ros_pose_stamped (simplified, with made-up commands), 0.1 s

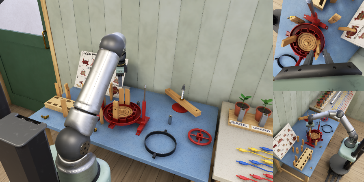R 633 127 229, 0 0 -100, 86 50 0, 34. Base. Camera -349 -397 832, 79 33 -51, 40 -92 2
pose: {position: {x: 0.6329, y: 0.1268, z: 0.2294}, orientation: {x: 0.498, y: 0.867, z: 0.000, w: 0.002}}
gripper: {position: 0.0339}
base: {forward: 0.0000, left: 0.0000, turn_left: 0.000}

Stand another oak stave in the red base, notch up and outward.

pose: {position: {x: 0.6180, y: 0.1510, z: 0.2829}, orientation: {x: 0.492, y: 0.871, z: 0.000, w: 0.002}}
base: {forward: 0.0000, left: 0.0001, turn_left: 0.000}
